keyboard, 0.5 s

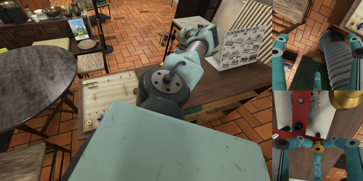R 314 575 684, 0 100 0, -5 0 100, 25, tips 0 -21 132, 17 10 132, -18 9 132. L -458 283 20, 0 100 0, 32 0 95, 142, tips 0 82 147, 71 -41 147, -71 -41 147. Base. Head -71 53. Camera 658, 0 80 60, 100 0 0

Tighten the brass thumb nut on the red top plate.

R> q61 z6 thumb 0 -1 0 index 2 1 0 middle -1 1 0
